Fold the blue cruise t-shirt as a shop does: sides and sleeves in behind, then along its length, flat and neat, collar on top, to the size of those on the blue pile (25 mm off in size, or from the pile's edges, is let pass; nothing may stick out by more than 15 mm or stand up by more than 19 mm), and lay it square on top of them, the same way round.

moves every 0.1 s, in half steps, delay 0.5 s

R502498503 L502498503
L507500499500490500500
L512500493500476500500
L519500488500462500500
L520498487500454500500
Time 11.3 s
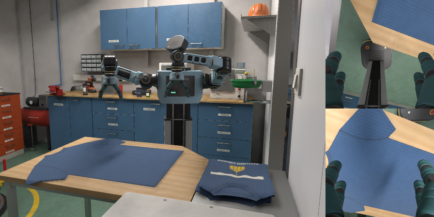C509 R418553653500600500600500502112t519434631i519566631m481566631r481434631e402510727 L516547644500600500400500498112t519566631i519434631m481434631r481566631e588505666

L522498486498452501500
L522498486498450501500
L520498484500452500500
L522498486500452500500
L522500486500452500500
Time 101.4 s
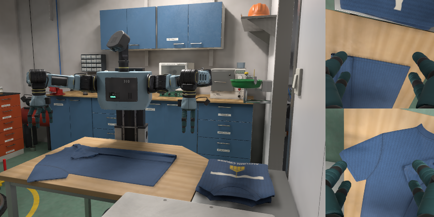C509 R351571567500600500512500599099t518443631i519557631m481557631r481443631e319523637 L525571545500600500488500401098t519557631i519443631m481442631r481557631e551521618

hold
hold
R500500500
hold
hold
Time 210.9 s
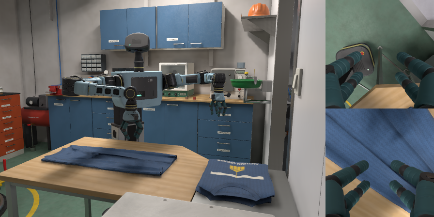C509 R457593588500600500409500459030t519477631i519523630m481523630r481477630e381530593 L583579674500600501538501407049t519531631i519467631m481466631r481533631e571527750

R523506471499514498500 L448516444500544500500t500495499i500508498m500508498r500493498
R523508471499514498500 L447516442498546501500t500502500i500499500m500499500r500501500
R522508470500516500500 L446518444498546501500
R524508469498516501500 L444518442498548501500m500497501r500503501
R524508469498516501500 L444518442498548501500
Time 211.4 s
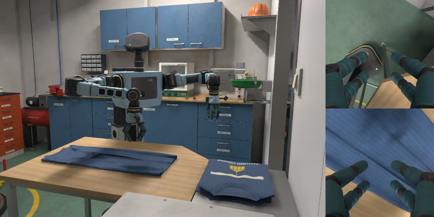C509 R461595582500600501405500468034t519475631i519525631m481525631r481475631e385530591 L573583664500600500510500401032t519524631i519475631m481475631r481525631e573525742

R525510470497516500500 L443520440498550501500
R525510470499516498500 L442520439498548501500
R527508469499516498500 L442520439498550501500
R527508469499516498500e535498493 L441518437497550500500
R525508467499516498500 L442520439497550500500
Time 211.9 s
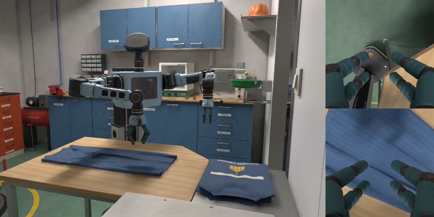C509 R466597576500600501402500478034t519475631i519525631m481525631r481475631e391531589 L562587652500600501478501403033t519525631i519476631m481475631r481524631e575523729

R525508467499516498500 L442518439497550500500
R525508467500516500500 L442520439498550501500
R527508469500516500500 L442518439498550501500e472502423
R525508470499516498500 L442520439498550501500e469504425
R525510470497516500500 L443518440497548500500e467508429
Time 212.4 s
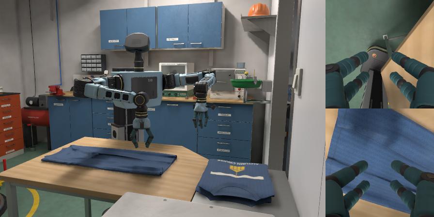C509 R472599569500600500401500490034t519475631i519525631m481525631r481475631e397532587 L551591639500600501445501416034t519525631i519475631m481475631r481525631e574523713

R525508470497514500500 L444518442497548500500
R525508470497514500500 L446518444497548500500
R526508472499514498500 L447518442500546500500
R523508471499516498500 L448518444500546500500
R523508474500514500500 L450516446498544501500
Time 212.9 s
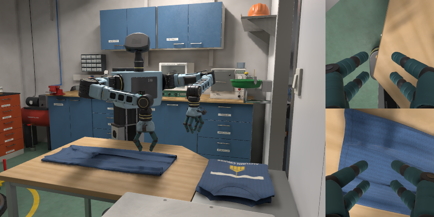C509 R477601562500600501400500501034t519475631i519525631m481525631r481475631e404532586 L539595627500600501419500441034t519525631i519475631m481475631r481525631e569524697

R523506474500514500500 L449516448497544500500
R521506476498514501500 L450516450497542500500
R521504476497514500500 L455516452497540500500
R520506477497512500500 L456516453497538500500
R521506478499512498500 L458514457498536501500
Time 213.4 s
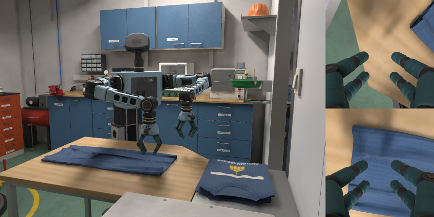C509 R482603555500600500401500512034t519475631i519525631m481525631r481475631e412533585 L528599614500600501404501471034t519525631i519475631m481475631r481525631e561527683

R520506480500512500500 L459514458498536501500
R518504481500510500500 L463512460498534501500
R516504482497510500500 L466512463497532500500
R515504483497510500500 L468510466497528500500
R514504486 L469508471497526500500
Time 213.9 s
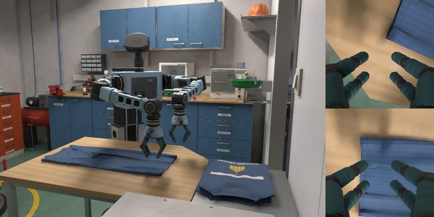C509 R486605549500600500402500521034t519475631i519525631m481525631r481475631e419535585 L518603604500600501400500499034t519525631i519475631m481475631r481525631e551531673

R511502489500508500500 L472508474499524498500
R508502494 L482506484
hold
R501498502 L497500500
L500498503
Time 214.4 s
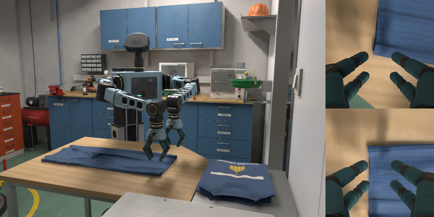C509 R490606545500600500404500528034t519475631i519525631m481525631r481475631e426536586 L510605595500600501402500522034t519525631i519475631m481475631r481525631e540535666

L500498503498500501500
hold
hold
L501498504
R501498504 L502498506
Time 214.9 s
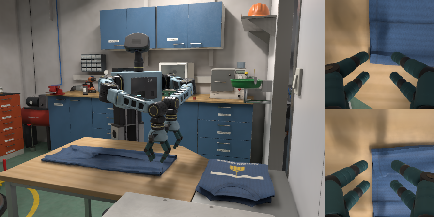C509 R491607543500600500405500531034t519475631i519525631m481525631r481475631e429537587 L507607592500600500405500531034t519525631i519475631m481475631r481525631e534536663

L504498505
hold
hold
hold
hold
R501508504 L501510504
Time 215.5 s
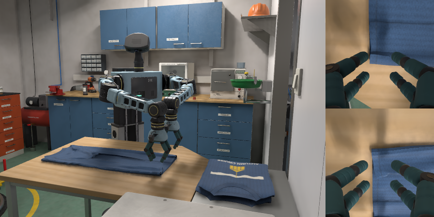C509 R491606543500600500405500531034t519475631i519525631m481525631r481475631e429537587 L507606592500600500405500531034t519525631i519475631m481475631r481525631e535536663

R501522504500500503500 L502524503500500503500
R502536503501500504500 L504538502501500504500
R502546503501500507500 L506546501502500506500
R504550502501500507500 L508552501503500508500
R502550503501500507500 L507552502
R502546503502500506500 L506548501501500507500
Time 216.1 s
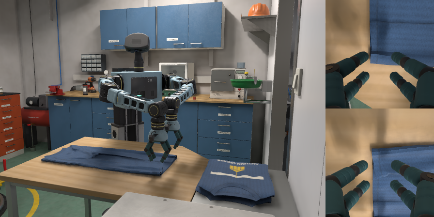C509 R491607543500600500405500531034t519475631i519525631m481525631r481475631e430537587 L507607592500600500405500531034t519525631i519475631m481475631r481525631e535536663

R502540503501500504500 L504540502
R501530504 L504530502
R500520503 L501520502
R498512504498500501500 L500514503
R498508504 L498510504
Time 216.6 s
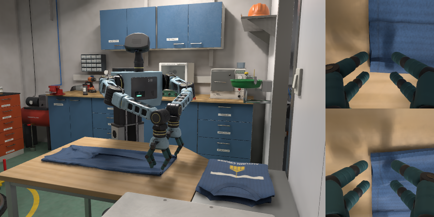C509 R492616543496600501405496531034t519475631i519525631m481525631r481475631e436542590 L509616592496600502405495531034t519525631i519475631m481475631r481525631e532542663

R499506506
Ri500500501
R500502503 Lt500500501
R500502503m500499500
hold
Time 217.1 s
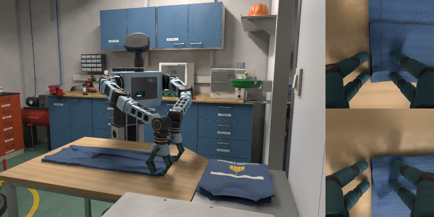C509 R492622543494600502405493531034t519475631i519525631m481525631r481475631e442546593 L509622592494600502405493531034t519525631i519475631m481475631r481525631e530546662

hold
Ri500501500 L502504503501500502500
hold
Rt500501500i500499500 Lt500498500m500501500
R498502504t500504500i500495500m500496500r500504500 L499504506t500494500i500504500m500505500r500495500
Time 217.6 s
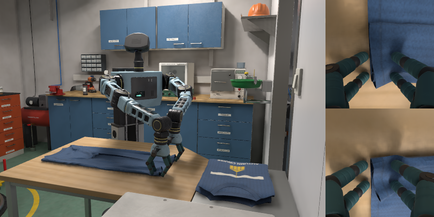C509 R492623543493600502405493531034t519475631i519525631m481525631r481475631e443547594 L509623592494600502405494531033t519525631i519475631m481475631r481525631e530546662

R497502505 L497504505
R494502505t500504500i500495500m500496500r500504500 L497504505499500498500t500494499i500504500
R494502505t500504500i500495500m500496500r500504500 L495504504t500494499i500504500m500505500r500495500
R494502505t500504500i500495500m500496500r500504500 L497504505t500495500i500504500m500505500
R494502505500500497500t500504500i500495500m500501500r500504500 L497504505t500496500i500504500m500505500r500496500
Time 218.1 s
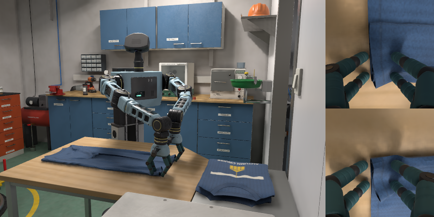C509 R492623543493600502405493531033t519475631i519524631m481525631r481475631e443547594 L509623592493600502405493531033t519524631i519475631m481475631r481525631e529547662

R494502505t500504501i500495500r500504501 L497504505t500495500i500504500m500505500r500496500
R494502505t500504501i500495500r500504501 L497504505500500497500t500495500i500504500m500505500r500496500
R494502505499500498500t500505500i500494500m500502501r500505500 L494504505t500495500i500504500m500505500r500496500
R491502505t500506500i500494500r500506500 Lt500495500i500504500m500505500r500501500
R494502505499500498500t500506500i500494500r500506500 L497504505t500495500i500504500m500505500
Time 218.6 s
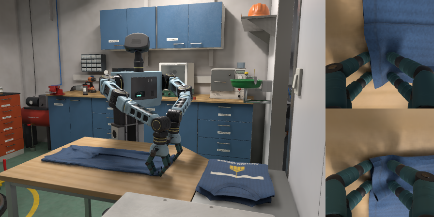C509 R491623544493600502405493531021t519482631i519518631m481521630r481481631e441546592 L508623592494600502405493531019t519517631i519481631m481482631r481519631e530546662

R494504505t500506500i500494500r500506500 L498504504499500498500t500499500i500505500m500505500
Rt500507499i500493499r500507499 Li500499500m500505500r500502501
Rt500507499i500493499r500507499 Lt500501500i500499500m500505500
Rt500506499i500498499r500507499 Lm500505500
Rt500502499 Lm500506500
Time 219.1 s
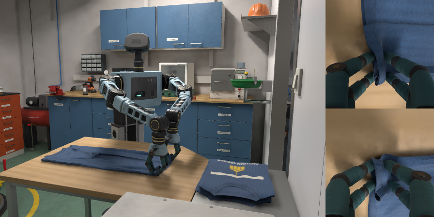C509 R490622544494600501405494531009t519488632i519513632m481521631r481487632e437546591 L506622592494600502405494531010t519511631i519486631m481488631r481515630e530546662

Rr500506500 Lm500506500
Rt500505498i500492497m500495499r500505498 Lt500493497i500511496m500510494r500491497
Rt500512494i500483492m500485495r500514492 Lt500487494i500520491m500518488r500481492
Rt500518491i500474487m500477491r500521486 Lt500483492i500525487m500524484r500475488
Rt500519490i500472485m500477490r500520486 L501504504m500523485
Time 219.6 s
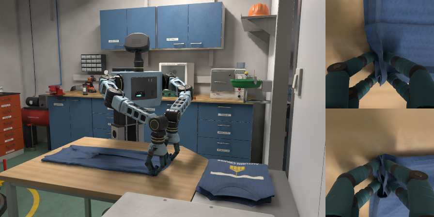C509 R489622544494600501405494531001t519494632i519511632m481522631r481494631e436545590 L506622593495600501405495531009t518511631i519486631m481494632r481517631e530546662

Rm500479491
hold
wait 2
R497492502500500497500 L501494504500500497500
R497482502 L501482504
R497468502499500496500 L500468503499500496500
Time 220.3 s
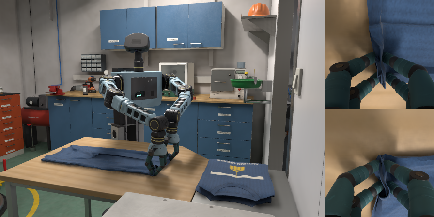C509 R489622544495600501405494531000t519495631i519511631m481517629r481500629e435545590 L506623593495600501405495531001t518508630i519491630m481498630r481514630e530546662

R498458504498500494500 L498458504499500496500
R497450505498500494500 L497452505498500494500
R497450505498500494500 L498452507498500494500
R497454505499500496500 L499456506
R498462504499500496500 L501462504499500496500
R498474504 L500474503
hold
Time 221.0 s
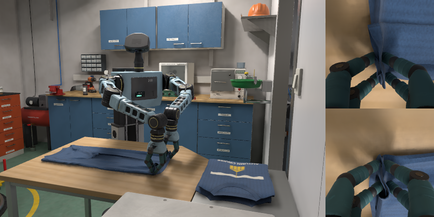C509 R489619544496600501405496531000t519495631i519511631m481517629r481500629e432543588 L506619592497600501405496531001t519508630i519491630m481498630r481514630e532544663

hold
hold
hold
R502486503 L502486503
R502474503 L502474503
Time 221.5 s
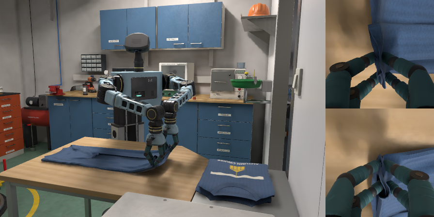C509 R489610544500600500405500531000t519495632i519511631m481517629r481500629e426539587 L506611593500600500405500531001t519508629i519491630m481498630r481514630e534539663

R504458502 L504458502
R504450502 L505452503
R507444502 L507444502
R507440502 L507440502
R507434502 L507434502
R504430502 L505432503
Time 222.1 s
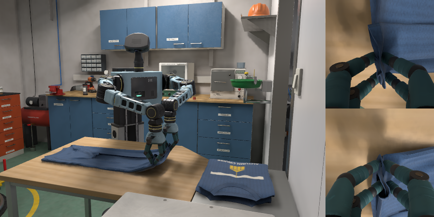C509 R489608544500600500405500531000t519495632i519511631m481517629r481500629e426538586 L506609593500600500405500531001t519508629i519491630m481498630r481514630e534537663

R504426502 L504428502
R504424502e511464504 L505426503
R504422502 L504422502
R504420502 L504420505
R505420503 L504420505
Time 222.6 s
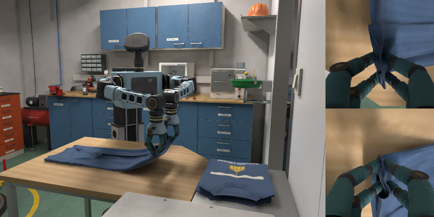C509 R490598544500600500405500531000t519495632i519511631m481517629r481500629e426533586 L507598593500600500405500531001t519508629i519491630m481498630r481514630e536532663

R502420503 L502420503
R501420504 L502422503
R501422504 L501422504
R501424504 L499424506
R499426506 L498426507
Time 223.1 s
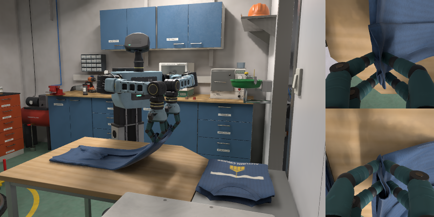C509 R491582543500600500405500531000t519495632i519511631m481517629r481500629e426526587 L508583592500600500405500531001t519508629i519491630m481498630r481514630e536525664

R498428504 L499430506
R497432505 L497434505
R497438505 L497438505
R497444505 L497442505
R497448505 L497450505
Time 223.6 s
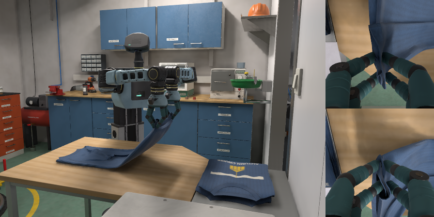C509 R491566543500600500405500531000t519495632i519511631m481517629r481500629e429520588 L508567592500600500405500531001t519508629i519491630m481498630r481514630e535518664

R498456504 L497456505
R499470506 L499472506
L501484504
hold
R498498504
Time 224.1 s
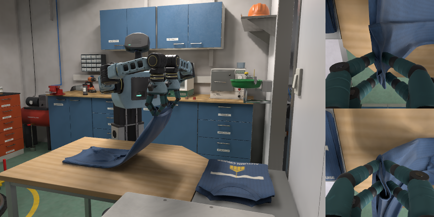C509 R491553544500600500405500531000t519495632i519511631m481517629r481500629e431514590 L507553593500600500405500531001t519508629i519491630m481498630r481514630e531512665

hold
hold
hold
hold
R499498506 L501498507
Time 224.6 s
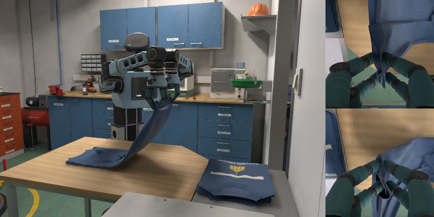C509 R491547544500600500405500531000t519495632i519511631m481517629r481500629e433512591 L507548593500600500405500531001t519508629i519491630m481498630r481514630e529509665

hold
hold
R499498506
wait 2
L501500504
hold
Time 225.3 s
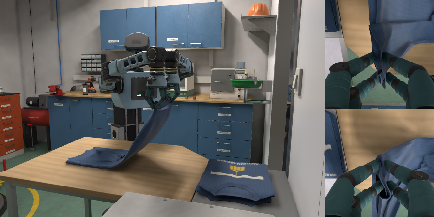C509 R490547544500600500405500531000t519495632i519511631m481517629r481500629e433512591 L507548593500600500405500531001t519508629i519491630m481498630r481514630e529509665

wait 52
R486500511 L486500508
R471500515 L471500515
R455500520 L455500520
R445500523 L443500524
R437500527 L437500527
R432500530 L432500530
R428500531 L429502530
R425500531 L426502532
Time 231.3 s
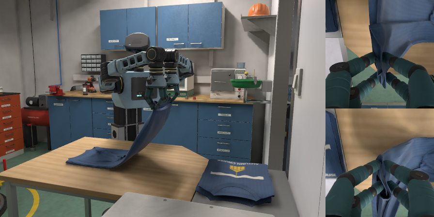C509 R489548545500600500405500531000t519495632i519511631m481517630r481500629e429512590 L506548594500600500405500531001t519508629i519491630m481498630r481514630e530509665

R425500531 L425502531e478490497
R427500530 L427500530
R431500529 L431500529
R437500527 L435502528
R445500523 L444502526
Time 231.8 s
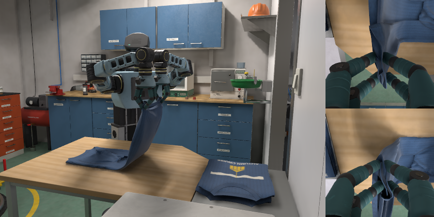C509 R477548549500600499405501531000t519495632i519511631m481517630r481500629e412513588 L493548598501600500405501531001t519508629i519491630m481498630r481514630e529508665

R453500521 L453500521
R468500515 L471500515
hold
L497500505
hold
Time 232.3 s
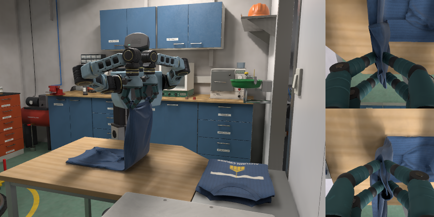C509 R462549555501600499405501531000t519495632i519511631m481517630r481500629e397516589 L478549604501600500405501531001t519507629i519491630m481498630r481514630e524506664

hold
hold
hold
hold
hold
